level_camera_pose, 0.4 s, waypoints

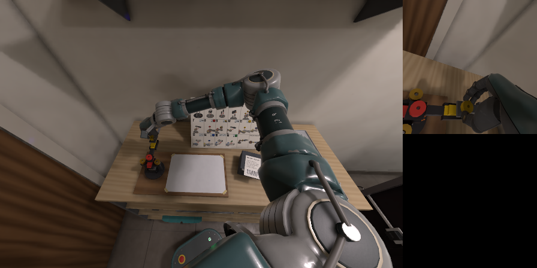R -241 511 408, -6 100 3, -89 -7 46, 18, tips 15 31 124, 24 63 126, 6 65 125, -10 42 57, -22 42 52. Base. Head -29 50. Camera 694, 0 77 64, 100 0 0
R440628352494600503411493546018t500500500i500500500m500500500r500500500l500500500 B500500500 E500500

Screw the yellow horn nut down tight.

R440628353497600507458492590003t501511497i498490497m500492497l500501499
